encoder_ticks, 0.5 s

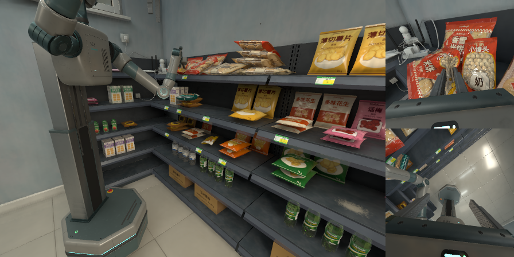R joints 141 6 -93 80 140 -101 77, 438 59 1559, 0 0 -100, 0 -100 0, 128. L joints 46 8 29 116 -62 -89 9, 506 686 1320, 5 93 -38, 100 -6 -1, 23. Torso joints 880. Camera 728 -966 1249, -7 95 -30, 100 7 1
3656,2120,992,2953,3642,896,2924,128,2577,2134,2373,3367,1338,1030,2152,23,880

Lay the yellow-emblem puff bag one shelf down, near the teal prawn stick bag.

3657,2121,992,2954,3642,896,2925,128,2666,2153,2345,3364,1308,989,2078,22,880
